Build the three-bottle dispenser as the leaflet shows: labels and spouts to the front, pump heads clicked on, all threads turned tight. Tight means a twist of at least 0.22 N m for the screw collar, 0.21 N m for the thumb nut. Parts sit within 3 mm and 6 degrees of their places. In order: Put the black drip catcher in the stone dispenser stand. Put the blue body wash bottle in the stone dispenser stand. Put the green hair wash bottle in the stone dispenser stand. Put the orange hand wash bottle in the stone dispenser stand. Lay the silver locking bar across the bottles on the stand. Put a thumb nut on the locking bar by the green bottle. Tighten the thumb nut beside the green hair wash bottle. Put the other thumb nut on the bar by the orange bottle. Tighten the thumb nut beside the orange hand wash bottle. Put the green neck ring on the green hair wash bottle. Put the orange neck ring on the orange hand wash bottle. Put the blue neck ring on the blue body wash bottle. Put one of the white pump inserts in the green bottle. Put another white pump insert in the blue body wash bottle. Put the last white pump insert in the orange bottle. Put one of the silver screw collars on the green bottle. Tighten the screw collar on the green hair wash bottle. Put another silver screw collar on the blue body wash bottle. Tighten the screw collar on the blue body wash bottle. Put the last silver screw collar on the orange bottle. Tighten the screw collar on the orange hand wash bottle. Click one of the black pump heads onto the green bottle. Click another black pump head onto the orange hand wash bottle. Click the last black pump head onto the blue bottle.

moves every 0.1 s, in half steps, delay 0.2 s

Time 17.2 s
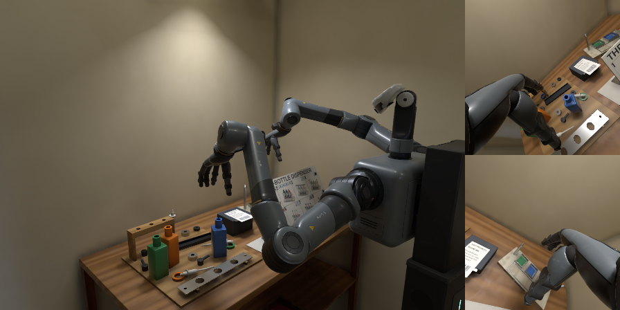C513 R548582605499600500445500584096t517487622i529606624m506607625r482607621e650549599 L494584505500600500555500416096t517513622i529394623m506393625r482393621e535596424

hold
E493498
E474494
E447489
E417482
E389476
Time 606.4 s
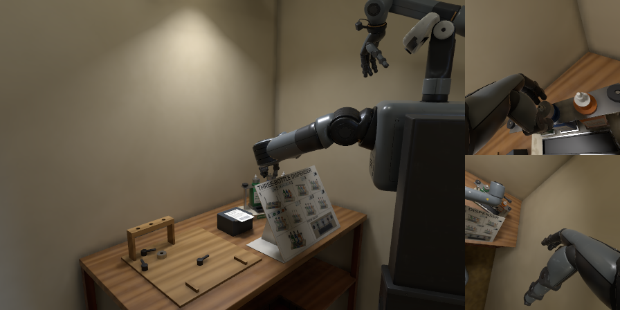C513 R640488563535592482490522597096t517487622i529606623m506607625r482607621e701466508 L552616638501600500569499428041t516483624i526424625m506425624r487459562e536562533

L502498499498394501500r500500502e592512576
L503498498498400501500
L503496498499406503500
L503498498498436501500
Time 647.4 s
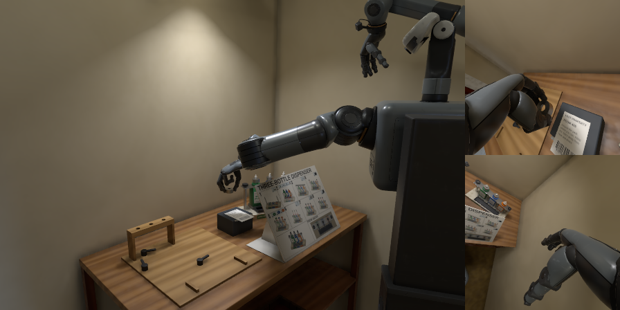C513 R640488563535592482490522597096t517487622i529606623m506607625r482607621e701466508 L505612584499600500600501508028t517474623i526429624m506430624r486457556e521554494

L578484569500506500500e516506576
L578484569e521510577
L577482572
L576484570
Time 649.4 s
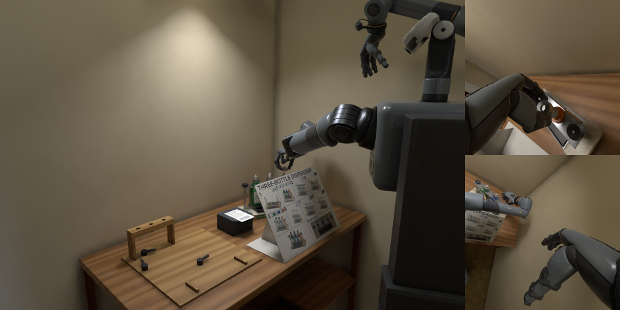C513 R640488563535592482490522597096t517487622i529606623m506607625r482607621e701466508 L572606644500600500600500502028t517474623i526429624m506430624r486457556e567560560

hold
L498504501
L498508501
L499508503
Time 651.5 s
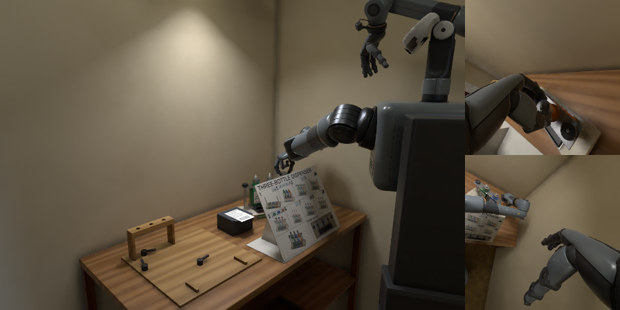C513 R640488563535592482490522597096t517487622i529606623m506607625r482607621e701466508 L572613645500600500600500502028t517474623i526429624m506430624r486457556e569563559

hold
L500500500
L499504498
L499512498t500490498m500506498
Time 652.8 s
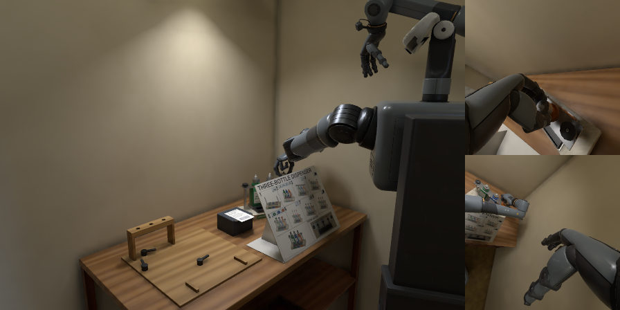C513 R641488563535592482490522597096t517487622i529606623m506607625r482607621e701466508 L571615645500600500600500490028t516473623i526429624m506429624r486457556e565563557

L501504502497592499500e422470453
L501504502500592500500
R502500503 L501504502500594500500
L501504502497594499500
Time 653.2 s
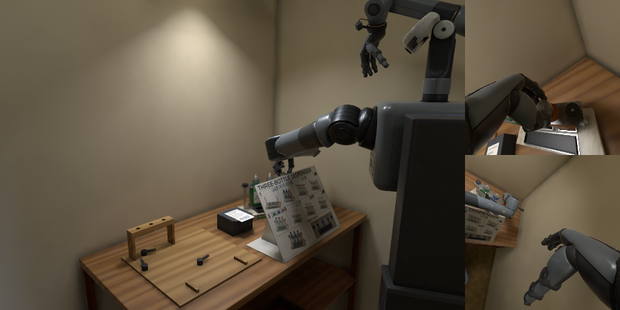C513 R640488562535592483490522597096t517487622i529606623m506607625r482607621e701466508 L571615644500600500570500429027t517473623i526429624m506430624r486457556e546560547

L500504500497592499500
L501504502499586498500
L501504502502554499500e489470498
hold
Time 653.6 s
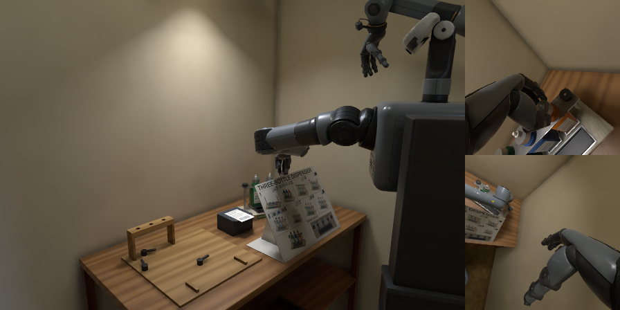C513 R640488562535592482490522597096t517487622i529606623m506607625r482607621e701466508 L571615644499600499508499400027t517474623i526430624m506430624r486457556e536551539

hold
hold
Lt501488497i500505499m500506498
L503504501t500496500i500502500m500502500
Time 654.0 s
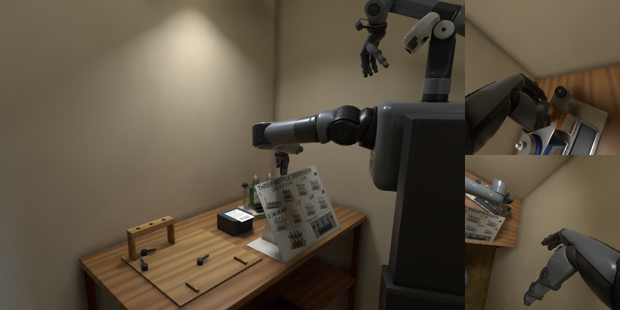C513 R640488563535592482490522597096t517487622i529606623m506607625r482607621e701466508 L571615644500600500484500401027t517474623i526430624m506431624r486457556e534547538

Lt500501500i500499500m500499500
L503504501500494500500t500501500i500499500m500499500
L503504501500460500500t500501500i500498500m500498500
L501502502500424500500t500501500i500497500m500498500
L501498502502404499500t501502500m500497500
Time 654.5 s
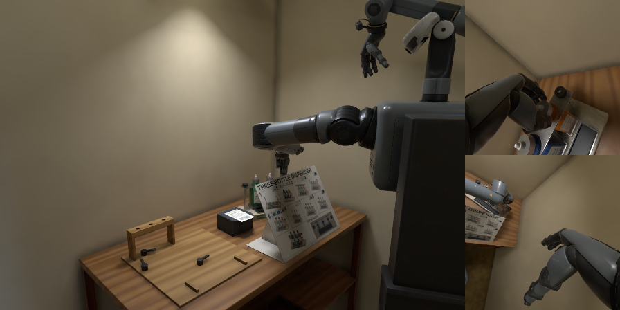C513 R640488563535592482490522597096t517487622i529606623m506607625r482607621e701466508 L571616644500600500490500400031t516477623i526429624m506429624r486457556e535548538

L501496502503398501500
R500500500 L500496500503396501500t500502500i500501500m500499500r500501501
L500496500501396502500t500503500i500500501m500499500r500501505e575534554
L500498500501394502500i500499500r500503506
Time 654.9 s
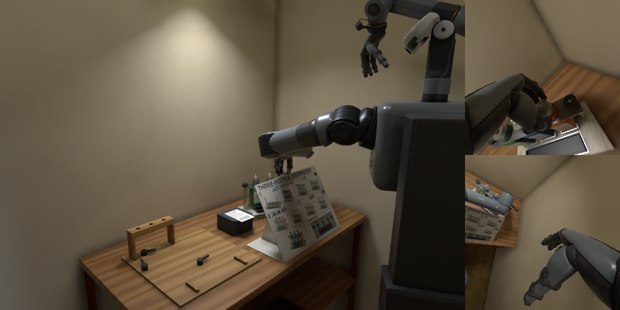C513 R640488563535592482490522597096t517487622i529606623m506607625r482607621e701466508 L571616644501600500558500418036t517478623i526426624m506426624r486457556e541557543

L503498501501396502500i500498500r500502507
L504496500499400503500i500499500r500501505
R502500499 L503496498499408503500r500500504
L503496498499444503500
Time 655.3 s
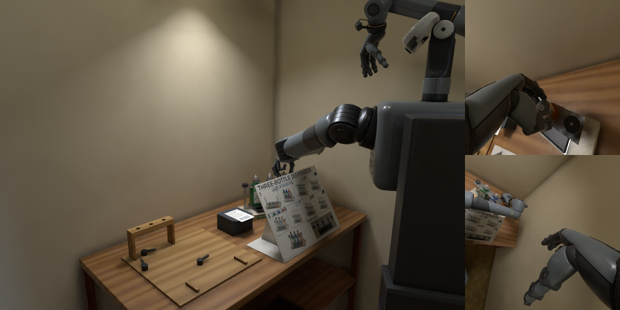C513 R640488563535592482490522597096t517487622i529606623m506607625r482607621e701466508 L571616644501600500599499484039t517481623i526425624m506425624r487460563e559564554

L503498498499480503500
L498498497500496500500
hold
hold
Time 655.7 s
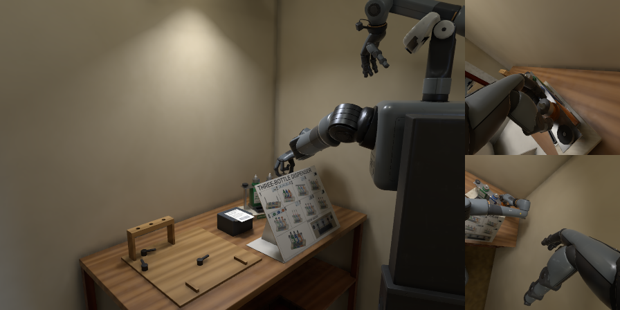C513 R641488563535592482490522597096t517487622i529606623m506607625r482607621e701466508 L571616644499600500598501519040t517481623i526425624m506425624r487460566e575562561

hold
L504500502
Le518516498
Le527526494
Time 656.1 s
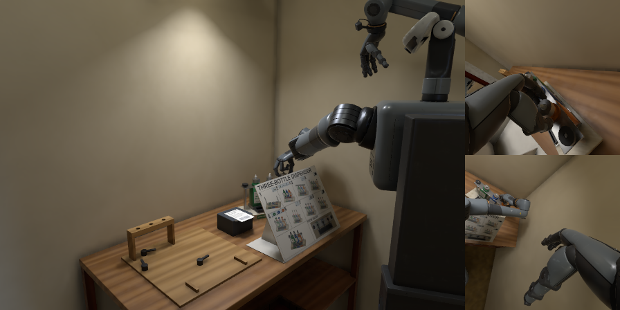C513 R640488563535592482490522597096t517487622i529606623m506607625r482607621e701466508 L571616644500600500598500519040t517481623i526425624m506425624r487460566e574563561

Le527524494
Le527520494
L501502497
hold
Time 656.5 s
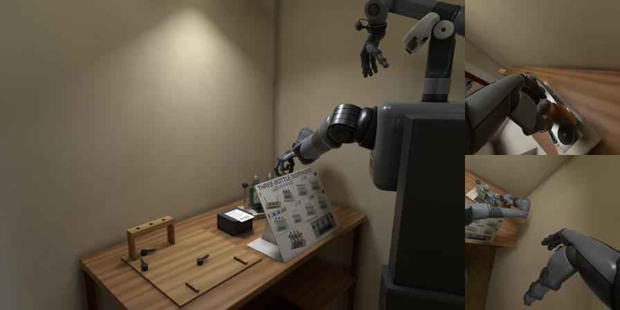C513 R640488563535592482490522597096t517487622i529606623m506607625r482607621e701466508 L571615644500600500598500519040t517481623i526425624m506425624r487460566e579566560

hold
hold
Lt500495500i500504500m500504500
hold
Li500501500m500504500
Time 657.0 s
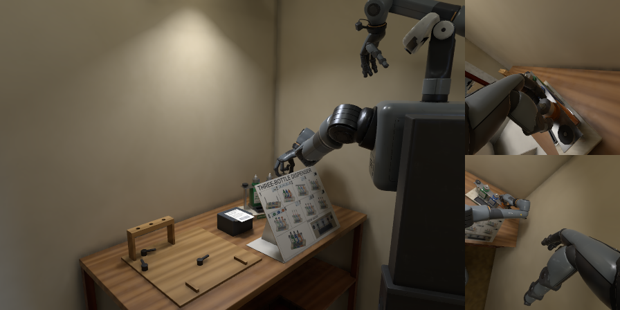C513 R640488563535592482490522597096t517487622i529606623m506607625r482607621e701466508 L571616644500600500598500519039t517481623i526425624m506425624r487460566e581568560

Lt500497500i500499500m500504500
Lt500497500m500504500
Lm500504500
Lt500501500m500500501
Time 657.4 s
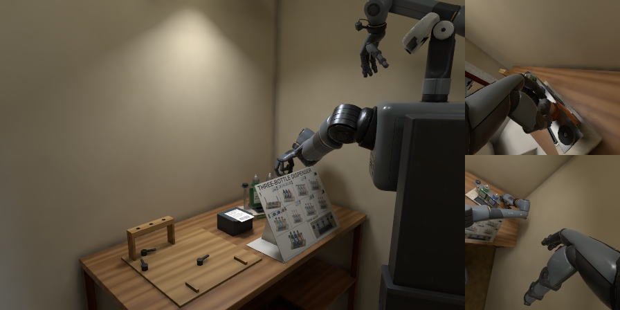C513 R640488563535592482490522597096t517487622i529606623m506607625r482607621e701466508 L571615644500600500598500519031t517476623i526426625m506431624r487460566e581568560

Lt500496499i500503499m500502499
Lt501491498i500505499m500505498r500500497
Lt501488497i499507499m500506497
L501500502500524500500t501490498i500506499m500505498r500500497
L501500502500562500500t501490498m500506498r500500497
L498500501500586500500t502489498i499507499r500500497
L499502503499596498500t502488497i499508499m500507498r500500497
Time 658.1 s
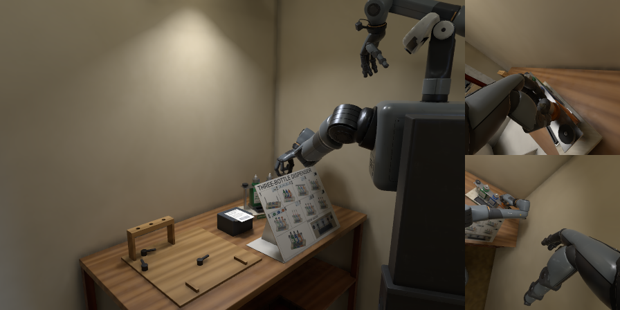C513 R640488563535592482490522597096t517487622i529606623m506607625r482607621e701466508 L571616644500600500599500511027t516473623i526427624m506432624r487460563e579569558

L500502504499598498500t502486497i499508499m500508498r500500497
L503502505500598500500t502484496i499508499
L503504505500598500500r500499498
L505504504499598498500
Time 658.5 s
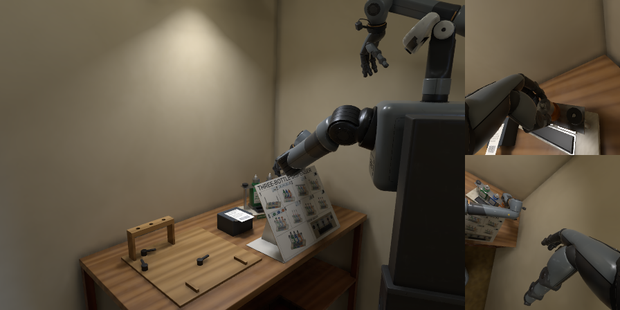C513 R640488562535592483490522597096t517487622i529606623m506607625r482607621e701466508 L570615644500600500584500446027t516473623i526428624m506433624r487460560e560575546

L505504504499598498500
R505500504 L507506503499598498500r500499499e449458476
L508506502499594498500
L508506502498592497500
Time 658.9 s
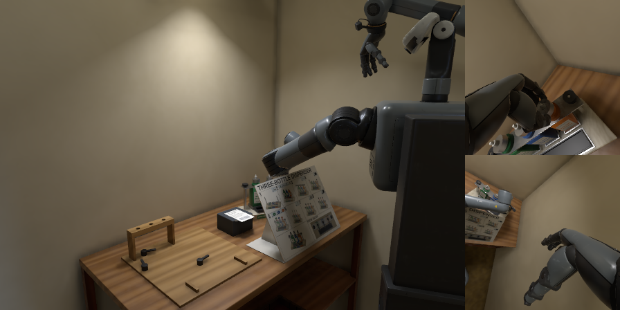C513 R640488562535592483490522597096t517487622i529606623m506607625r482607621e701466508 L570615644499600500525500403027t515473623i526428625m506433624r487459558e544571536

L509506499496586498500t505484495r500499499
L511506498496580498500
L511506498496576498500
R503500501 L511506495498574497500
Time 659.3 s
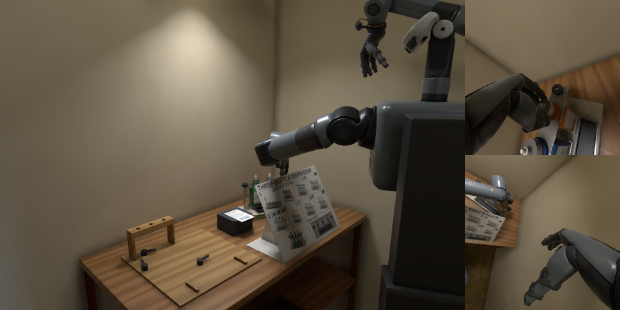C513 R640488563535592483490522597096t517487622i529606623m506607625r482607621e701466508 L570615644499600500458500409027t515474623i526429625m506433624r486458557e539561537

L512504492497572499500
L512504492497568499500
L511504491496552498500
L511504491496524498500
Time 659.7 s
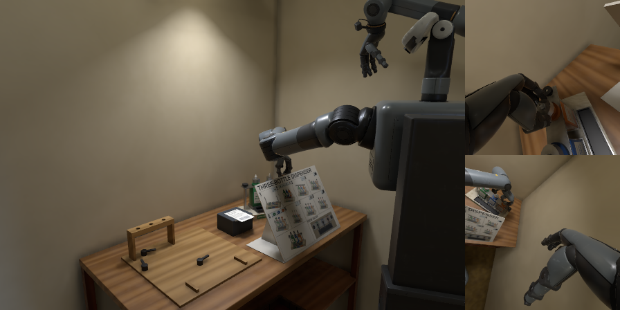C513 R640488563535592482490522597096t517487622i529606623m506607625r482607621e701466508 L570615645499600501417500444027t516474623i526429625m506433624r486457556e545559546

hold
Lt505482496m500505499
Lt505483496
Lt502492498i500502499m500502499
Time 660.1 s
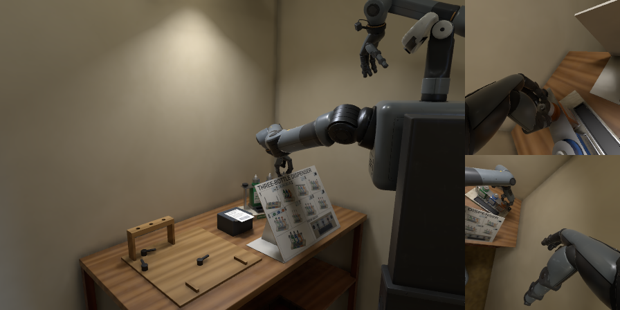C513 R640488564535592482490523597096t517487622i529606623m506607625r482607621e701466508 L570615645500600501407500464027t515475623i526430624m506434624r486457556e551557552

Lt500501500i500499500m500500499
Lt500501500m500499500
Lt501501500i500498500m500498500
L503502493498480501500t501500500i500497500m500498500
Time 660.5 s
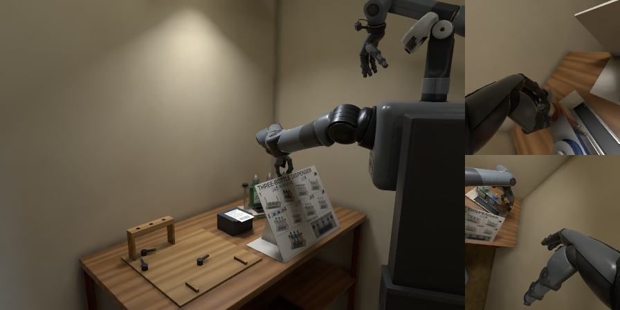C513 R640488563535592482490523597096t517487622i529606623m506607625r482607621e701466508 L570615645500600501407500464029t514477623i526430624m506433624r486457556e551557552

L501502497500450500500t502501500i500496500m500498500
R499500498 L498500501501432502500t501502500i500498500m500497500
L498498501503426501500m500497500
L498498501502422499500t500501500r500500501
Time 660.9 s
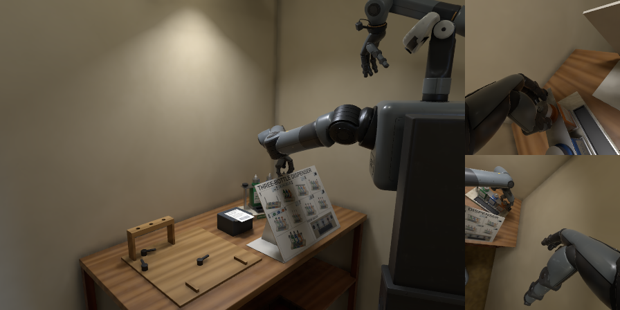C513 R641488563535592482490522597096t517487622i529606623m506607625r482607621e701466508 L571616644499600500414499448035t515480623i526426624m506430624r486457556e547559547

L501500502502418499500t501500500m500497500r500501505
L504500502503416501500t501500500i500499500
L502498503503410501500r500501505
L501500502503404501500r500501505
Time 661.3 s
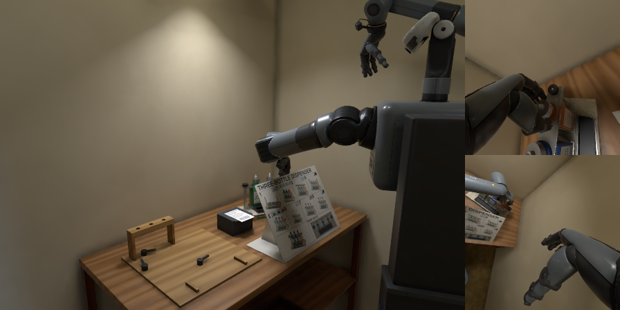C513 R640488563535592482490522597096t517487622i529606623m506607625r482607621e701466508 L571616644500600499457499410039t515481623i526426624m506427624r486457558e539560537

L501500502503400501500r500501505
L499498503501396502500
L499496503501394502500r500501502
L501498502501394502500
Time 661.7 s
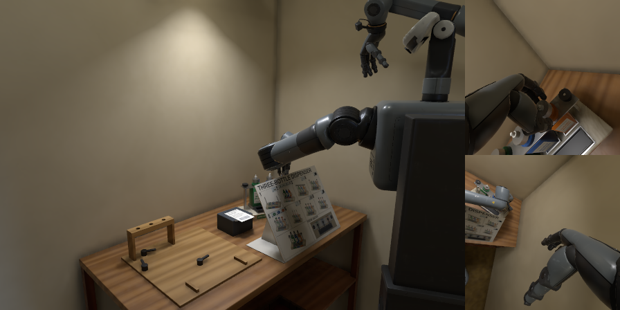C513 R640488563535592482490522597096t517487622i529606623m506607625r482607621e701466508 L571616644501600500526500404040t516481623i526425624m506425624r487459565e543567537

L500498500499394503500
L502498499498396504500
L502498499499400503500
L503498498499424503500
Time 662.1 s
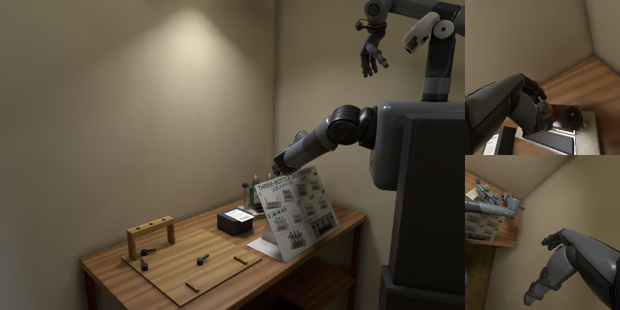C513 R640488563535592482490522597096t517487622i529606623m506607625r482607621e701466508 L571616645501600501588499452040t516481623i526425624m506425624r487460567e560573548

L502498496497464502500
hold
hold
L499498498500500500500
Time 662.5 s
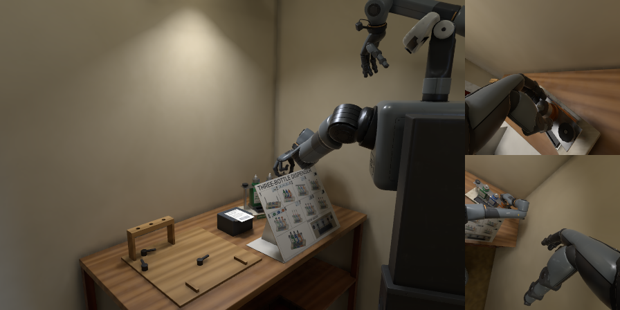C513 R641488563535592482490522597096t517487622i529606623m506607625r482607621e701466508 L571616645500600500600500504040t516481623i526425624m506425624r487460567e577570558

Lt501496500i500504500m500504500
hold
Li500504500m500504500
Lt500497500i500504500m500504500
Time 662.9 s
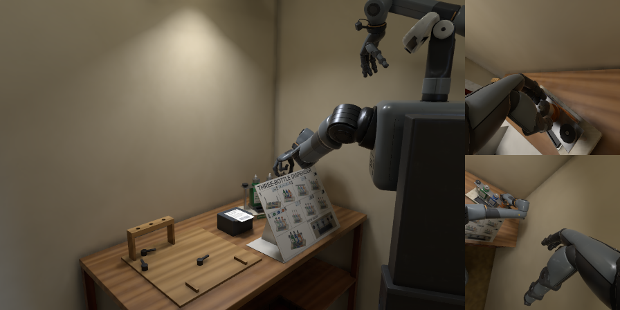C513 R640488563535592482490522597096t517487622i529606623m506607625r482607621e701466508 L570615645500600500600500504038t516480623i526426624m506426624r487460567e577570558

Li500504500m500499500
L502500499t500497500i500499500m500499500
Li500501500m500502500
Lt501491498i500505499m500506499r500500497
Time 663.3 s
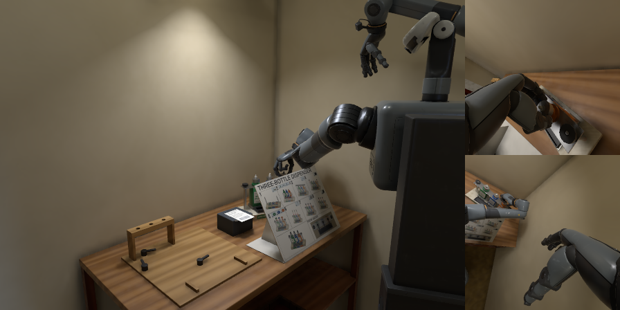C513 R640488563535592482490522597096t517487622i529606623m506607625r482607621e701466508 L570615645500600500600500504031t517477623i526430625m506430624r487460567e577570558

Lt501490498i499507499m500507498
Lr500500497
L500500500500522500500t501489498i499508498m500507498r500500497
L499500503500564500500r500500497e427520461
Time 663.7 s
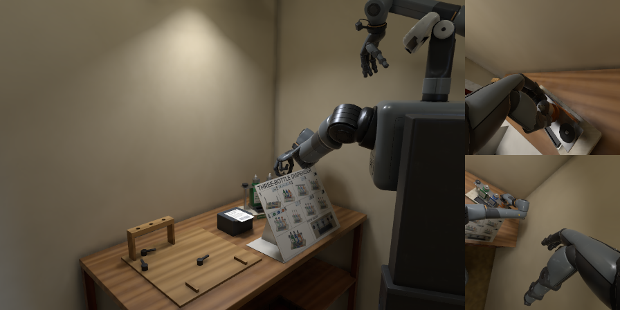C513 R640488563535592482490522597096t517487622i529606623m506607625r482607621e701466508 L571615645500600500600500504029t517475623i526430625m506430624r487460564e577570558

L499502503500594500500r500500497
L500502500499604498500t501487497m500507498r500500497
L499502503499606498500t502485497i499508499m500508498
L499504503500606500500t502483495r500499498e413478447
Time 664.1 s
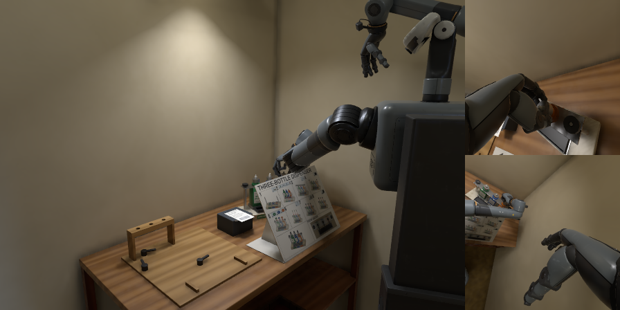C513 R641488563535592482490522597096t517487622i529606623m506607625r482607621e701466508 L571615645499600500593501464028t517475623i526431624m506431624r487460561e564573551

L501504502500606500500r500499498
L501504502499604498500
L499504503499602498500i499508498r500499499
L499504503499600498500
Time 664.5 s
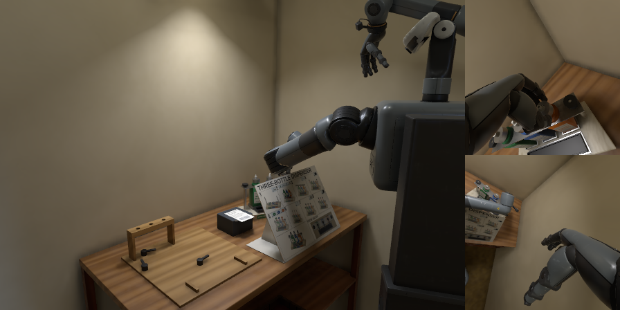C513 R640488562535592483490522597096t517487622i529606623m506607625r482607621e701466508 L571615645499600500538500408027t517475623i525432625m506432624r487459558e546569539

L501504502497594499500
L501506502497586499500
L501506502498582497500
L500504500498578497500
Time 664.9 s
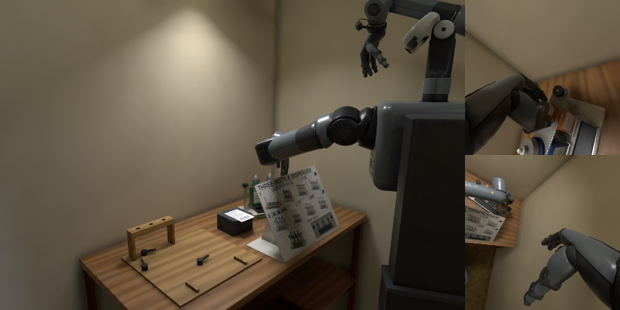C513 R640488562535592483490522597096t517487622i529606623m506607625r482607621e701466508 L571615644499600500466499406027t517476623i525432625m506432624r487458557e538560537

L502504499497576499500
L502504499497574499500
L504504500499558498500
L504504500499530498500
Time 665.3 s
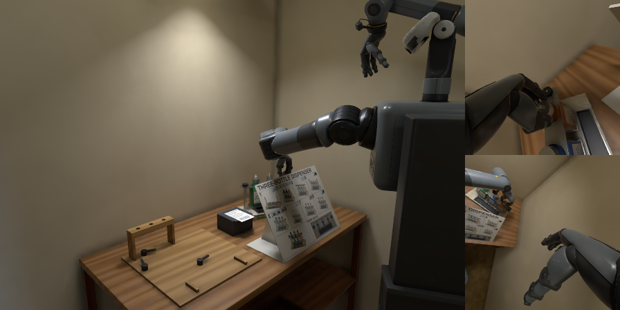C513 R640488563535592483490522597096t517487622i529606623m506607625r482607621e701466508 L571615645499600501419499441027t517476623i525432624m506432624r487458557e544558545

hold
hold
hold
Lt500490498i500504499m500503499
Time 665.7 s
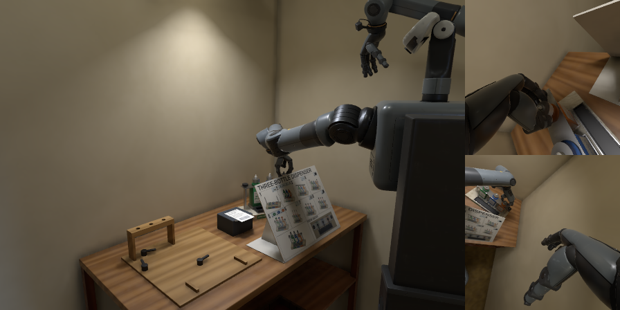C513 R640488563535592482490522597096t517487622i529606623m506607625r482607621e701466508 L571615645500600501406500465027t517476623i525432624m506433624r487458557e551557552

Lt500499500i500501500m500501500
Lt500501500i500499500m500499500
L503504498498494501500t500501500i500498500m500498500
L500504500498468501500t500501500i500497500m500497500
L498500501500442500500t500501500i500497500m500497500
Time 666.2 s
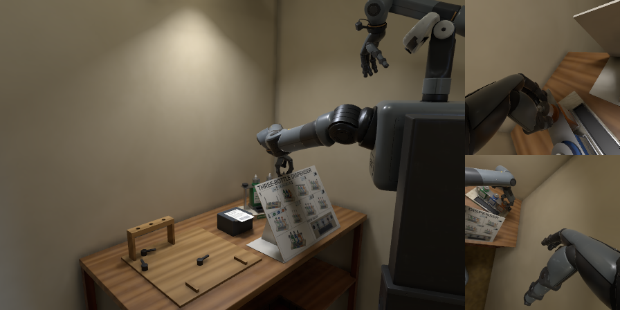C513 R640488563535592482490522597096t517487622i529606623m506607625r482607621e701466508 L571615645500600501407500464031t517479623i525431624m506432624r487458557e551557552

L500498500502430499500t501503500i500496500m500496500
L500498500502426499500
L500498500503422501500i500497500m500497500r500501502
L501500502503420501500t499500500r500501505
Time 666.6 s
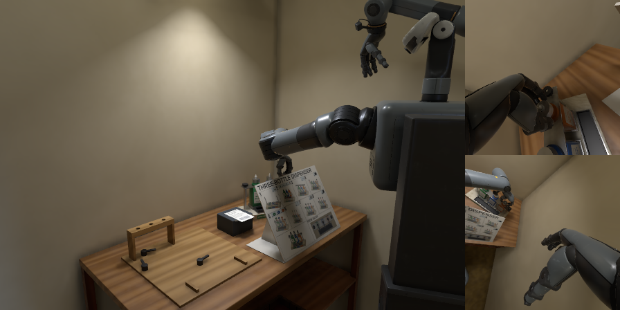C513 R640488563535592482490522597096t517487622i529606623m506607625r482607621e701466508 L571616645499600499430499428037t517481623i526427624m506427624r487458557e543558543

L502500503503416501500r500502506e501538476
L501500502502410499500r500501506
L501500502503402501500r500500505
L501498502503396501500
